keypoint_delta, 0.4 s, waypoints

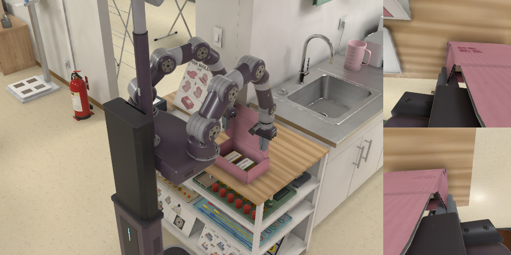R 323 1221 1611, 1 100 1, 77 0 -64, 6. L 159 1220 1790, 1 100 2, 57 1 -82, 6. Base. Camera 1393, -1 57 82, 100 1 0

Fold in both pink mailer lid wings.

R488499513492501526505501474 L512500486527500492476501509 B500500500
